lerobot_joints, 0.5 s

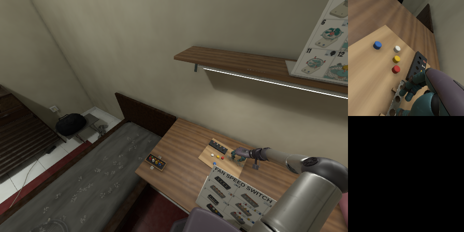R joints 22 73 19 70 29 42 -120, 619 12 49, 7 -1 -100, 16 99 0, 20, tips 15 29 125, 24 65 126, 7 64 125, -10 40 66, -22 39 60. Torso joints 804. Base. Camera 14 196 895, 62 38 -69, 52 -85 0
{"j1.pos": 22.2, "j2.pos": 73.2, "j3.pos": 19.5, "j4.pos": 70.3, "j5.pos": 28.6, "j6.pos": 42.4, "j7.pos": -120.3, "grip.pos": 21, "thumb_x.pos": 14.9, "thumb_y.pos": 29.4, "thumb_z.pos": 125.1, "index_x.pos": 24.2, "index_y.pos": 65.3, "index_z.pos": 125.8, "middle_x.pos": 6.7, "middle_y.pos": 63.6, "middle_z.pos": 125.3, "ring_x.pos": -9.9, "ring_y.pos": 39.7, "ring_z.pos": 66.4, "little_x.pos": -21.6, "little_y.pos": 38.7, "little_z.pos": 60.0, "t1.pos": 804.2, "forward.pos": 0.0, "left.pos": 0.0, "turn_left.pos": 0.0}

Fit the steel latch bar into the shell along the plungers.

{"j1.pos": 22.2, "j2.pos": 73.2, "j3.pos": 19.5, "j4.pos": 70.3, "j5.pos": 28.6, "j6.pos": 42.4, "j7.pos": -120.3, "grip.pos": 100, "thumb_x.pos": 12.1, "thumb_y.pos": -36.1, "thumb_z.pos": 107.4, "index_x.pos": 21.4, "index_y.pos": 130.0, "index_z.pos": 107.0, "middle_x.pos": 3.7, "middle_y.pos": 129.0, "middle_z.pos": 110.1, "ring_x.pos": -11.9, "ring_y.pos": 125.0, "ring_z.pos": 108.2, "little_x.pos": -31.9, "little_y.pos": 124.3, "little_z.pos": 84.7, "t1.pos": 804.2, "forward.pos": 0.0, "left.pos": 0.0, "turn_left.pos": 0.0}
